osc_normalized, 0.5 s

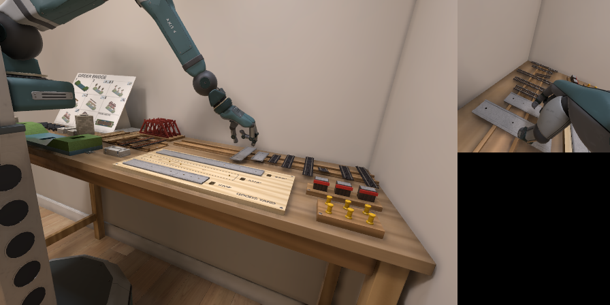R 292 -623 67, 41 -8 -91, -20 -98 0, 32, tips 15 14 125, 15 78 126, 6 44 74. Base. Camera -428 -708 226, 94 18 -27, 21 -97 8

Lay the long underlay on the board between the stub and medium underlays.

[0.128, 0.002, -0.108, -0.027, -0.044, 0.011, 0.34, 0.000, 0.000, 0.000, 0.000, 0.000, 0.000, 0.000, 0.000, 0.000, 0.000, 0.000, 0.000]
